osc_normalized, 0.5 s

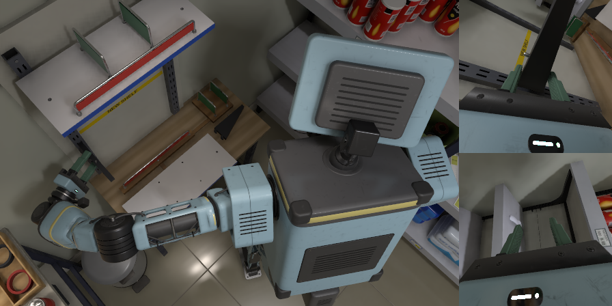R 498 -143 123, 99 -13 -7, 7 -1 100, 55. L 297 684 295, 81 -59 -6, -15 -11 -98, 53. Base. Camera -185 391 1417, 36 -12 -92, -17 -98 6

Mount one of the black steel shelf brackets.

[0.000, 0.000, 0.000, 0.000, 0.000, 0.000, -0.01, -0.004, -0.004, 0.000, 0.000, 0.000, 0.000, -0.33, 0.000, 0.000, 0.000]
